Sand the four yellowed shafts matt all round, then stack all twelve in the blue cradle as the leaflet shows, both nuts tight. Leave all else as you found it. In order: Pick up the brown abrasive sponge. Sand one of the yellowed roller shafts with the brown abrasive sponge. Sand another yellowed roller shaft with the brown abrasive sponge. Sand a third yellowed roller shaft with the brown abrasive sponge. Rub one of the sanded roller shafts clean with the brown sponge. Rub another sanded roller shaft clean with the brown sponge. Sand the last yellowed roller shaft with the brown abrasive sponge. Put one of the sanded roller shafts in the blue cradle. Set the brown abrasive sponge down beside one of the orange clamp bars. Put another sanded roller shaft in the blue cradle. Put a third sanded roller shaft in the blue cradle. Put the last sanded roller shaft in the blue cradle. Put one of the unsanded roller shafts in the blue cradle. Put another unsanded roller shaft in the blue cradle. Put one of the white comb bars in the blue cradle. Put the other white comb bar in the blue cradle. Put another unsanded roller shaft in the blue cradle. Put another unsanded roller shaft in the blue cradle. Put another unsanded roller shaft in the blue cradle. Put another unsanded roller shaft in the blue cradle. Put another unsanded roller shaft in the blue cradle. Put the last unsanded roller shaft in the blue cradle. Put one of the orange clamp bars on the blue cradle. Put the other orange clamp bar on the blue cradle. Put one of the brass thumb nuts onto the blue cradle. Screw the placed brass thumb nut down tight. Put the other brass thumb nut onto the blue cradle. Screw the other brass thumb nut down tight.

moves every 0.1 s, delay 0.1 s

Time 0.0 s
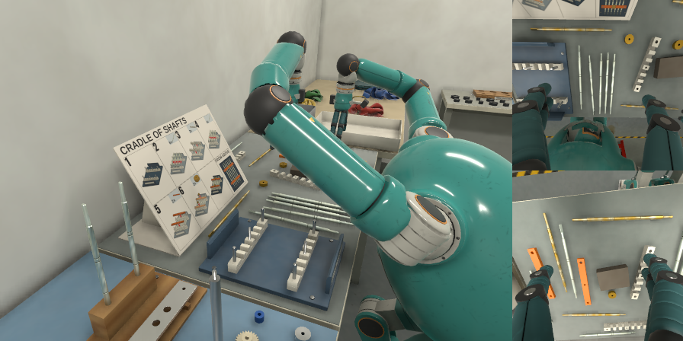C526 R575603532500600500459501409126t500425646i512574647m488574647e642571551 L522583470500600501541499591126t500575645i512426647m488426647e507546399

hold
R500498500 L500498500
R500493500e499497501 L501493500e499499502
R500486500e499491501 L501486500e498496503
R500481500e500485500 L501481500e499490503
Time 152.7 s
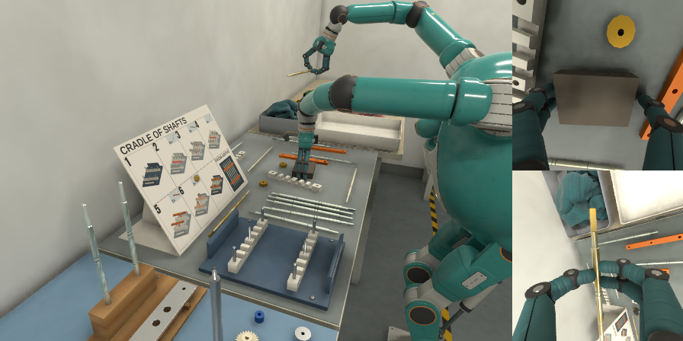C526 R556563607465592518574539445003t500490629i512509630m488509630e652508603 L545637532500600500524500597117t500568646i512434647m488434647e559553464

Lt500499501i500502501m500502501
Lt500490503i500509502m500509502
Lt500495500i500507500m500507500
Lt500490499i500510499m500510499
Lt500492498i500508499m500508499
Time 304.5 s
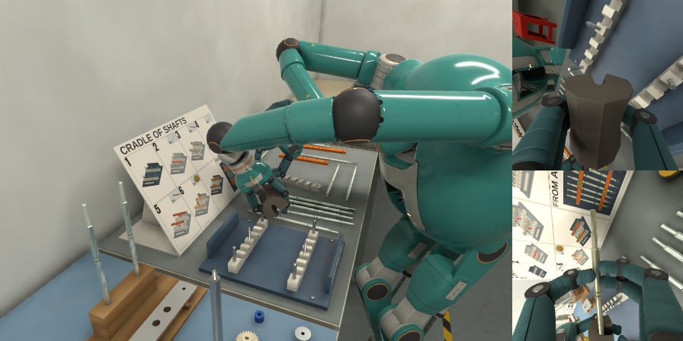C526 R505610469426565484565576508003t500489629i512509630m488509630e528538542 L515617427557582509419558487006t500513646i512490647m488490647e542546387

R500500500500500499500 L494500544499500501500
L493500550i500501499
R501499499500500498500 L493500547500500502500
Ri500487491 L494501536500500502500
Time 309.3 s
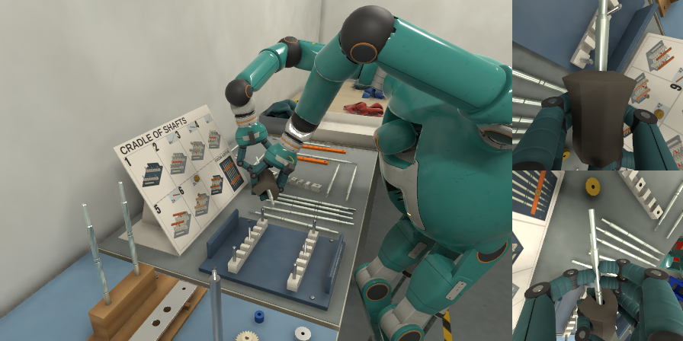C526 R507611470530595500595470513003t500489629i512508629m488509630e526536533 L503617449449586492415449487007t500514646i512489647m488490647e549514404

R499500499501500492500 L507499450499499509500e504495467
R499500501501500492500e499506495 L507499454499500508500e503505458
R499500501501500492500 L505499465498500508500
R499499500501501492500 L499499493498500508500
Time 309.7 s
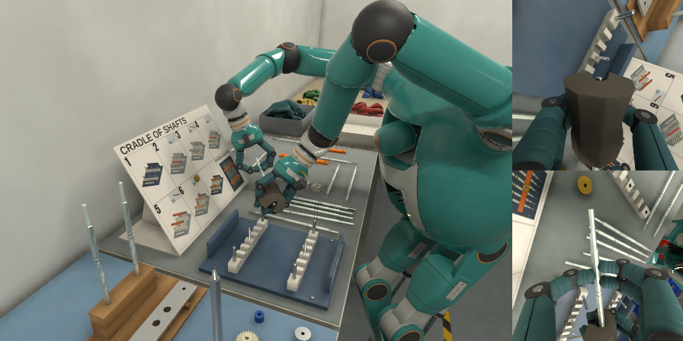C526 R507611470543590502590457512003t500489629i512508629m488509630e524541527 L506616428438578491423437488007t500514646i512489647m488490647e551513386

R500500500501501492500 L495499523499500508500
R500501501501500492500 L493499543499500508500
R500500500501500493500 L492499550498500508500e491513548
R500499499501500493500 L493499547498500508500e494514548
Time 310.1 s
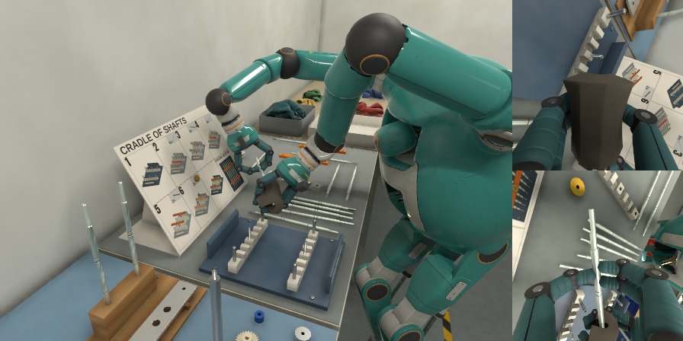C526 R507611470554584504584446511003t500489629i512508629m488509630e523544522 L503616439429570489431428489007t500514646i512489647m488490647e547519399

R500499498501500493500 L494499537499500507500e497512536
R501502498500500497500 L499501510500500502500t500497499e499505511
R500500499499501502500 L503500483501500498500e501495485
R500499499499501504500 L506500464501500497500e503490470
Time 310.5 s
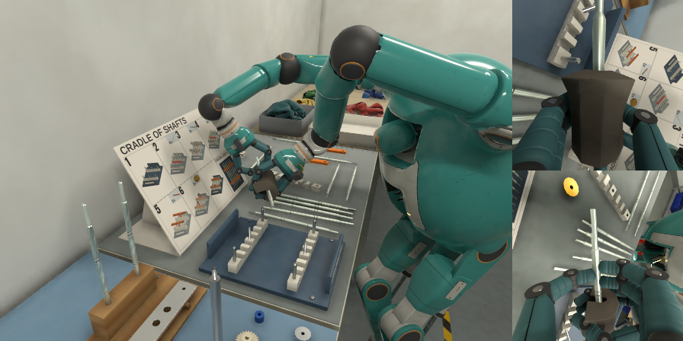C526 R507610470559581505580441511003t500489629i512509629m488509630e523546520 L501615448425565488436424490007t500514646i512489647m488490647e546520405

R500499500500500504500 L508501455500500496500e505489462
R499499501499500505500 L508500452500500496500
R500501501499500504500 L509502451501500495500e509500443
R500499501499500504500 L508501452501500496500e512508436
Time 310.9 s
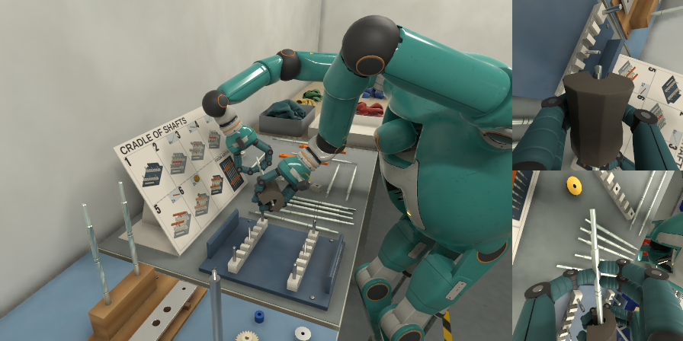C526 R507611470553584504584447512003t500489629i512509629m488509630e524543523 L505615429428569489432428490007t500514646i512489647m488490647e549518385

R500499500499500504500 L507500454501500496500e517507440
R500500500499501504500 L506500460501500496500e519505452
R500498499499501504500 L505499469500500497500e518505461
R500499500 L503501483500500498500e511506476
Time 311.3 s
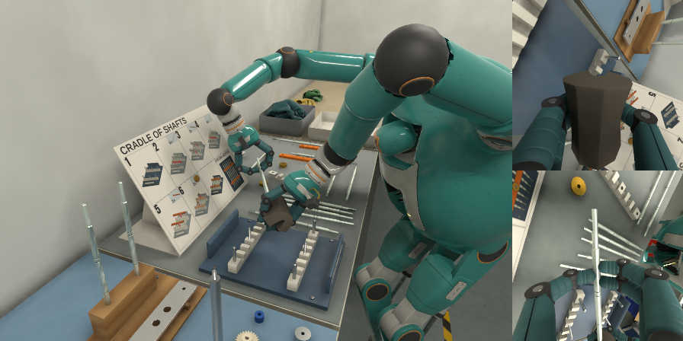C526 R507610470548588503587452511003t500489629i512509629m488509630e524542526 L508616411433573490428432488007t500513646i512489647m488490647e557520363

L501500494500500499500
hold
hold
hold
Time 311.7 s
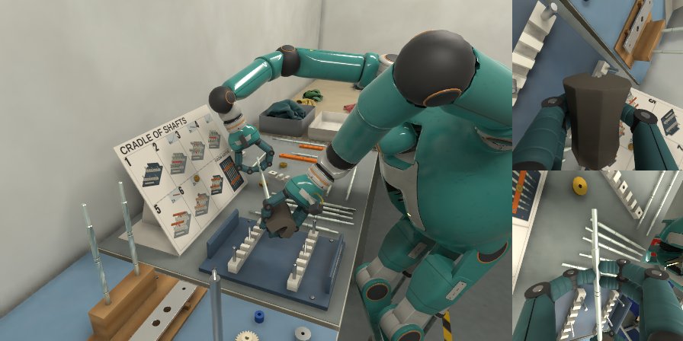C526 R507610470547588503587453511003t500489629i512509629m488509630e524542526 L509616408434574490427433489007t500513646i512489647m488490647e558521361

hold
R507497505503506501500 L497495495501500498500t500500499i500499500m500499500
R516493512506513502500 L494488488501500495500t500510501i500489501m500488501e515490484
R528487522511524503500 L489477476501500490500t500521500i500478500m500477500e525484476
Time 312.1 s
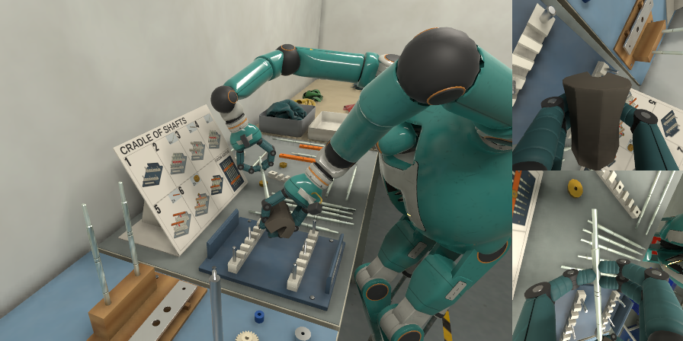C526 R509610471546589503588453504003t500489629i512509629m488509630e524541527 L508614406436576490425435488009t500514646i512488648m488489647e559520360

R539482530515533504500e517467544 L485469467501500486500t500522500i500476499m500475500e533480474
R546480534517539504500e523464547 L482463462502500484500t500519498i500480497m500479498e532482478
R547480535517541504500e527467546 L481462461503500483500t500512498i500486498m500485498e526486483
R546481537517542504500e531471543 L482463462503500483500i500492498m500491498
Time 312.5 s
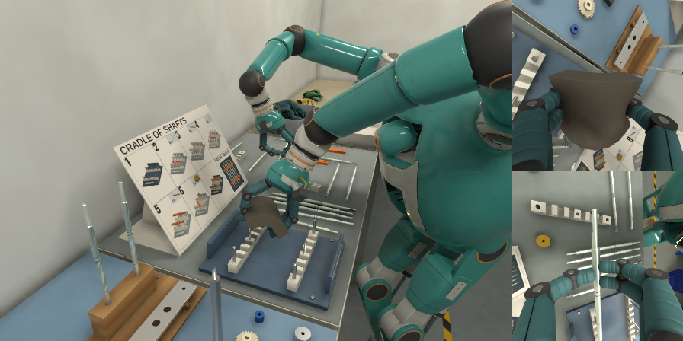C526 R525603484541591502580465452003t500489629i512509629m488509630e531528545 L501601391452588492414452486062t500541646i512462647m488462647e571513350

R543480538517543504500 L483465465502500485500i500497499m500497499
R537484538517543503500 L488474474502501488500t500487499i500511500m500511500
R528487538516544503500 L493483484501501492500t500472496i500523498m500523498
R518492540515544504500 L496492492500501496500t500461490i500532495m500532495
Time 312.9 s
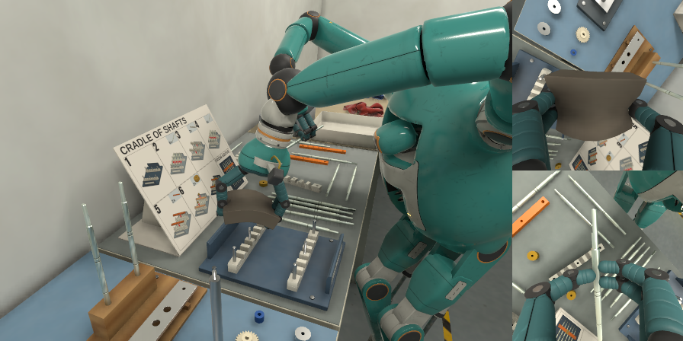C526 R543595503535594502527492404003t500489629i512509629m488509630e550517569 L495587378472596496405471485058t500537644i512462646m488462646e576511347

R511496541515544504500e538499533 Li500527495m500527495
R506498540515544504500 Lt500481495
R504499539514544504500 L501500500500499500500t500495501i500509500m500508500
R503499540513545504500 L500500500t500504505i500501502m500501502
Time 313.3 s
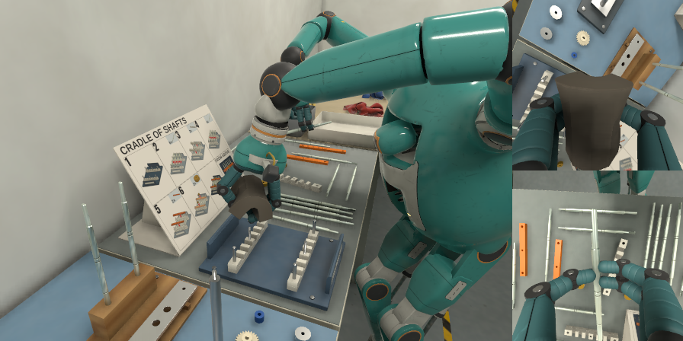C526 R546594521528596501462512408003t500489629i512509629m488509630e566519583 L495586377473596496405472485007t500510638i512486642m488486642e576511347

R503500540512545504500 Lt500506505i500499503m500498503
R502500540512545504500 Li500498502
R503500540511545504500 Lt500502502m500499502
R503500540511545504500 Lt500501501i500500501
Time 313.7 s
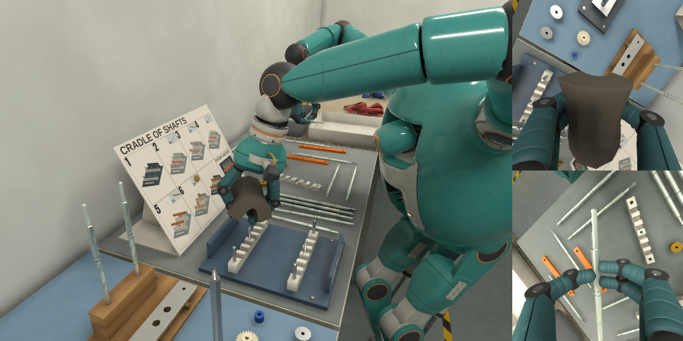C526 R547594536523597500417520448003t500489629i512509629m488509630e579525591 L495586377473596496405472485017t500517644i512483645m488483645e576511347

R503500540510545504500 Lt500501501i500500501m500500501
R502500540509545504500e536521509
R501501540508545504500e533520506 Lm500501500
R497506539508544504500e526514503 Lt500499500i500501500m500501500
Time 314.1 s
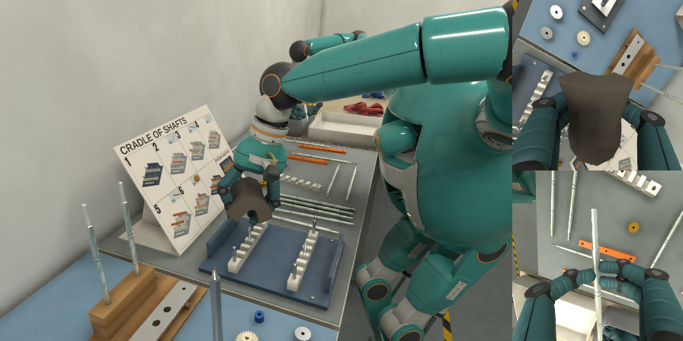C526 R547594555516599499404515523003t500489629i512509629m488509630e600536597 L495586377473596496405472485022t500521645i512481647m488482646e576511347

R492512539507544503500e518508501
R483519538506542504500e507502500
R476525537505541504500e495497499 Lm500501500
R470532537505540503500e485492499
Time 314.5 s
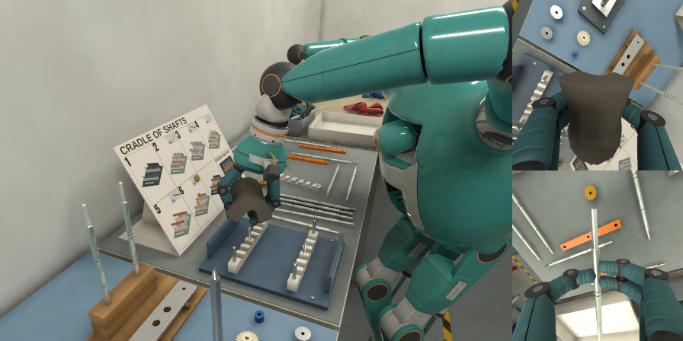C526 R540602572510599499437507578003t500489629i512509629m488509630e605537598 L495586377473596496405472485024t500522646i512481647m488481647e576511347

R465536537505539504500e474485497 Lt500499500
R463537537504538504500e465479494
R463537536503538504500e459484492
R463536535502537505500
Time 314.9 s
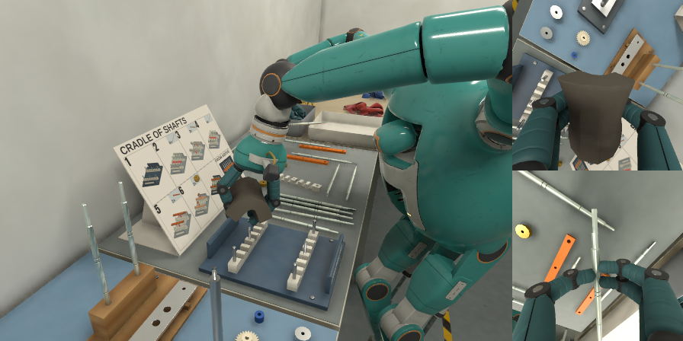C526 R527616585506600499484502599003t500489629i512509629m488509630e595532596 L495586377473596496405472485025t500522646i512481647m488481647e576511347

R465534533502535505500
R473526525502527504500
R482517516501518503500
R491508507500509502500
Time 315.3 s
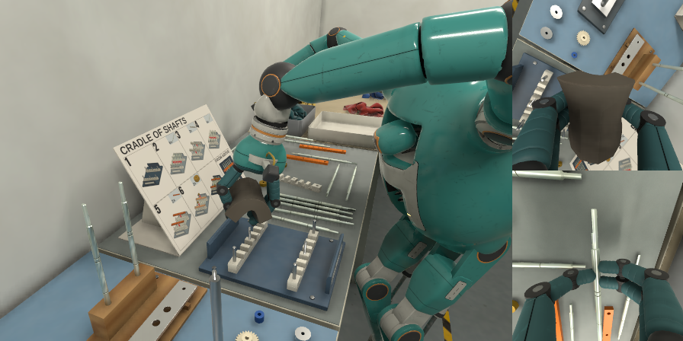C526 R513630598500600500532500595003t500489629i512509629m488509630e576531591 L495586377473596496405472485025t500523646i512481647m488481647e576511347

R497503502
hold
Lm500501500
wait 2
R499504501
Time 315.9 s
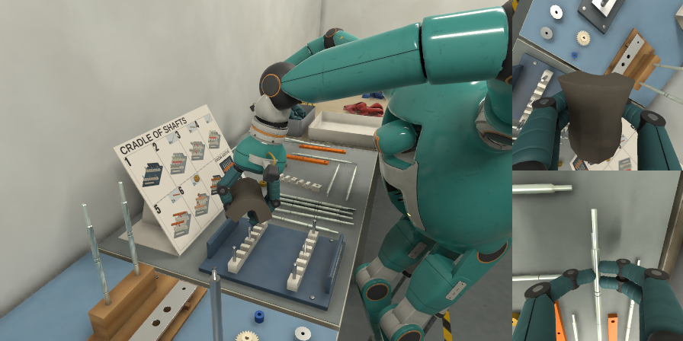C526 R512631599499600500534501594003t500489629i512509629m488509630e575532591 L495586377473596496405472485025t500523646i512481647m488481647e576511347

R498509501501500499500e494505499
R497515502e490508498
R497519502e488509497
R497516501
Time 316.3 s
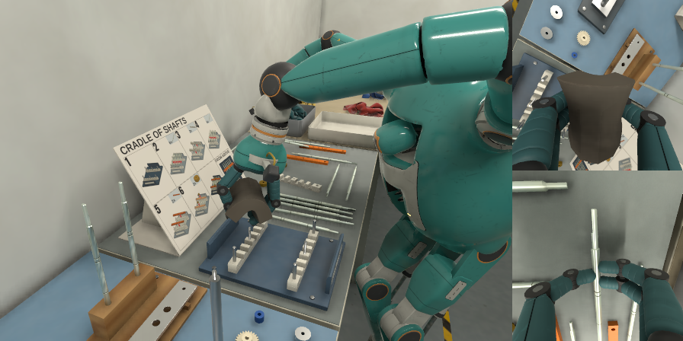C526 R511638599500600500535500594003t500489629i512509629m488509630e571534590 L495586377473596496405472485025t500523646i512481647m488481647e576511347

R499511501
R500506501
R500504500
hold
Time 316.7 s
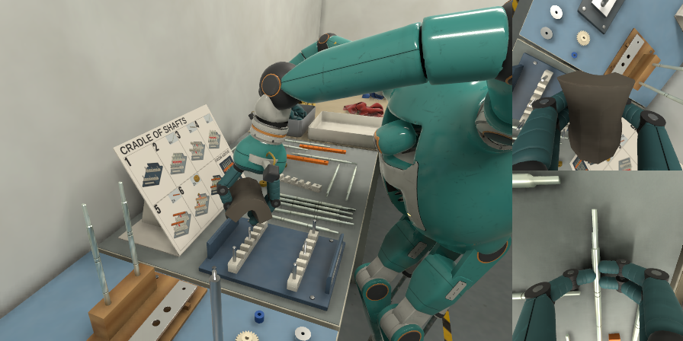C526 R510641600500600500535500594003t500489629i512509630m488509629e568536589 L495586377473596496405472485025t500523646i512481647m488481647e576511347

hold
R500500500
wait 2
R500500500t500508496i500493496m500491494
Rt500500501i500499500m500499500
Rt500498500i500501500m500501500
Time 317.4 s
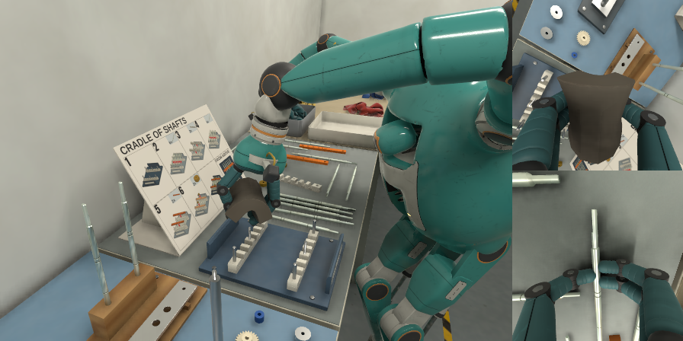C526 R510641599500600500535500594003t500488630i512509630m488509630e568536589 L495586377473596496405472485025t500523646i512481647m488481647e576511347

Rt500497500i500503500m500503500
Rt500496499i500504500m500504500
Rt500495499i500507500m500506500
Rt500496500m500506501
